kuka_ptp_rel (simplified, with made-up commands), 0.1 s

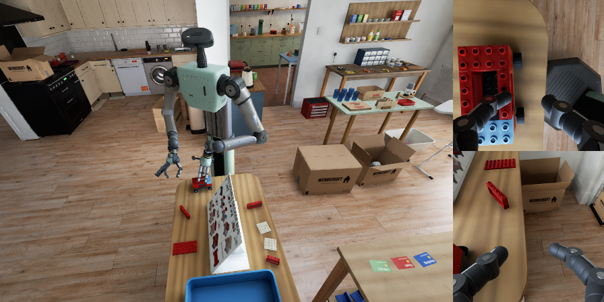R joints -8 30 -45 110 7 -31 107, 462 -37 919, 70 44 -57, 55 -84 3, 47, tips 0 -33 144, 23 102 129, 0 31 146, -23 102 129. L joints -2 36 -36 121 -63 -57 146, 320 98 892, 19 -28 -94, -83 -56 0, 34, tips 0 24 145, 23 -101 130, 0 -27 149, -23 -103 129. Torso joints 921. Base. Camera 1146 782 1883, -69 -40 -61, -48 88 -3

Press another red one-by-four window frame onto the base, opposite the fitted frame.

R: PTP_REL {A1 0.02, A2 -0.02, A3 0.00, A4 -0.05, A5 -0.03, A6 0.01, A7 0.02}
R: GRIP(47.1)
L: PTP_REL {A1 0.02, A2 -0.01, A3 0.00, A4 -0.05, A5 0.01, A6 0.02, A7 -0.02}
L: GRIP(37.5)
L: SET_middle({middle_x 0.0, middle_y 1.8, middle_z -1.2})
